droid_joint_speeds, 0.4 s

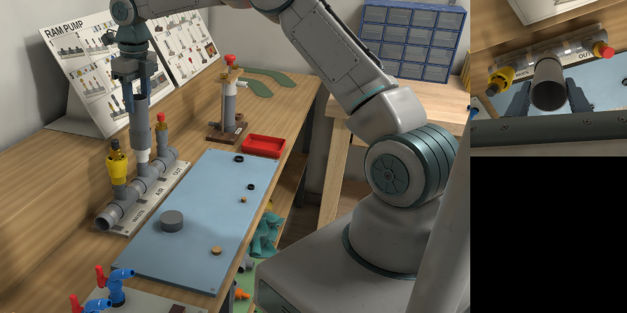R joints 4 51 32 62 -26 73 5, 694 135 1037, 0 0 -100, 35 -94 0, 48. Torso joints 564. Base. Camera -204 589 1433, 67 -57 -48, -64 -77 4

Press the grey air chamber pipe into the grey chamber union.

[-0.01, 0.03, -0.02, 0.02, -0.01, -0.05, 0.01, 0.66, -0.002, 0.000, 0.000, 0.000]
